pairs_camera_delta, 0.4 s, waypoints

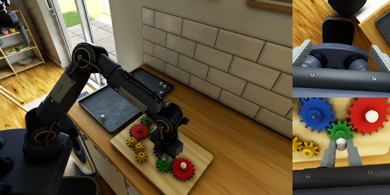R 71 224 676, 2 74 67, 71 46 -53, 20. L -594 -248 795, 2 74 67, 100 -2 -1, 110. Base. Camera 1627, -2 -74 -67

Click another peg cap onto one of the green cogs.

R: position x=+0 y=+10 z=+12 rotation rx=+0.1 ry=-0.1 rz=+0.1 grip=-20 | L: position x=+0 y=+0 z=+0 rotation rx=+0.1 ry=+0.0 rz=+0.0 | base forward=+0 left=+0 turn_left=+0.0
